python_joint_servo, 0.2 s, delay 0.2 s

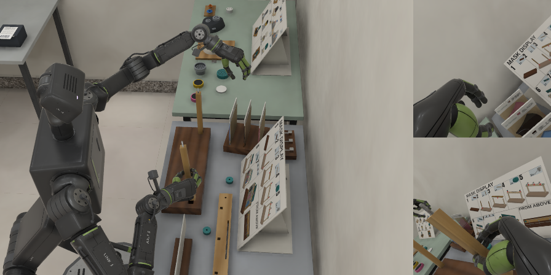R joints 38 47 -67 139 1 -47 130, 385 15 210, 14 92 -36, 99 -14 3, 16, tips 15 32 124, 24 63 125, 6 64 125, -10 43 56, -22 42 51. L joints 68 56 -34 68 90 -68 -30, 621 405 309, 29 -17 -94, -82 47 -34, 37, tips 15 -21 125, 24 -73 126, 7 -72 125, -10 -40 66, -22 -39 60. Torso joints 391. Base. Camera 386 -1118 1508, 4 71 -71, 99 -10 -4
right.servo_j([0.664, 0.815, -1.162, 2.422, 0.012, -0.823, 2.276])
right.gripper.move(0.016)
right.move_thumb(0.015, 0.032, 0.124)
right.move_index(0.024, 0.063, 0.125)
right.move_middle(0.006, 0.064, 0.125)
right.move_ring(-0.010, 0.043, 0.056)
right.move_little(-0.022, 0.042, 0.051)
left.servo_j([1.181, 0.972, -0.598, 1.178, 1.566, -1.179, -0.521])
left.gripper.move(0.037)
left.move_thumb(0.015, -0.021, 0.125)
left.move_index(0.024, -0.073, 0.126)
left.move_middle(0.007, -0.072, 0.125)
left.move_ring(-0.010, -0.040, 0.066)
left.move_little(-0.022, -0.039, 0.060)
torso.move(0.391)
base.move(0.000, 0.000, 0.000)

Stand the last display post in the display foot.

right.servo_j([0.547, 0.786, -1.148, 2.384, -0.103, -0.810, 2.393])
right.gripper.move(0.001)
right.move_thumb(0.015, 0.040, 0.122)
right.move_index(0.023, 0.060, 0.124)
right.move_middle(0.006, 0.060, 0.124)
right.move_little(-0.021, 0.041, 0.051)
left.servo_j([1.183, 0.971, -0.599, 1.178, 1.565, -1.180, -0.520])
left.move_middle(0.007, -0.073, 0.125)
left.move_ring(-0.010, -0.041, 0.066)
left.move_little(-0.021, -0.039, 0.060)
